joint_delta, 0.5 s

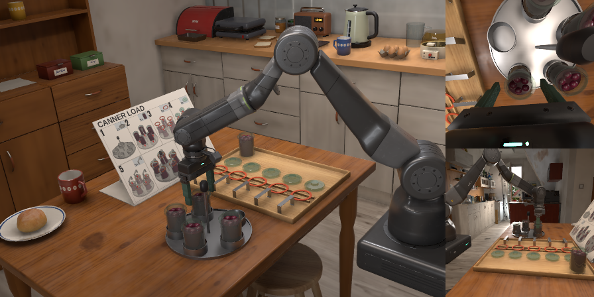R joints -29 51 66 0 62 29, 616 237 844, 0 0 -100, 0 100 0, 86. Torso joints 392. Base. Camera -292 1112 1536, 62 -68 -40, -76 -65 -8

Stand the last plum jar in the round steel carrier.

R579456463499581378500 B500500500
